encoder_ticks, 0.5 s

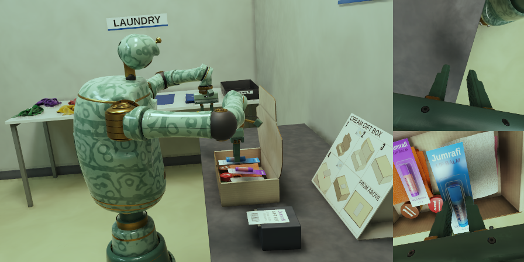R joints 95 21 -89 103 125 -112 118, 433 -50 137, -2 -2 -100, -1 -100 2, 23. L joints 105 82 -87 129 139 -120 -1, 348 353 198, 0 -1 -100, -100 0 0, 30. Torso joints 334. Base. Camera 293 -1406 638, 0 96 -27, 100 -2 -8
3129,2288,1033,3215,3475,779,3396,23,3244,2981,1053,3521,3626,684,2034,30,334,0,0,2048

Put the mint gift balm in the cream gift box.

3121,2079,1038,2978,3476,774,3369,21,3244,2982,1053,3521,3627,685,2033,30,334,0,0,2048
